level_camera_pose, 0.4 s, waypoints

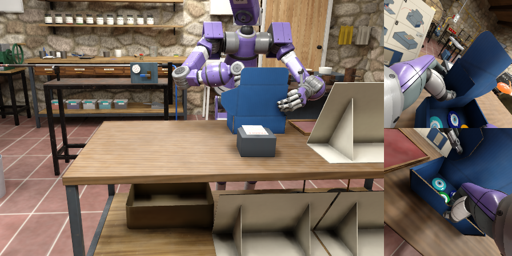R 262 375 1424, 0 99 12, 27 12 -96, 0, tips 16 40 124, 19 53 125, 4 51 124, -12 47 120. L 367 280 1284, -92 37 -9, -10 0 100, 18, tips 15 -19 124, 21 -52 125, 4 -52 125, -13 -49 122. Base. Camera 416, 0 29 96, 100 -1 0
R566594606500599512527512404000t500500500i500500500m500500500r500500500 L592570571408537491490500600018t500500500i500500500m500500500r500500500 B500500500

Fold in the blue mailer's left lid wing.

R565595606499599512527512404000t500529485i500482492m500497498r501495497 L591570571408537491490500600000t501485498i499512497m500508498r501504499
